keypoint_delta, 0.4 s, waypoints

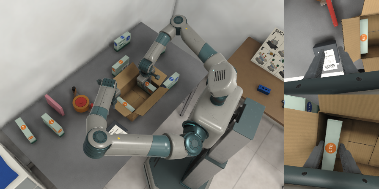R 154 1470 961, 12 98 14, -64 18 -75, 45. L -73 1351 696, 0 100 0, 65 0 76, 41. Base. Camera 1574, 7 86 51, 100 -8 0

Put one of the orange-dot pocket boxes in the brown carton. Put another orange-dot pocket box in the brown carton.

R496462496504500502496501496 L500500500 B500500500
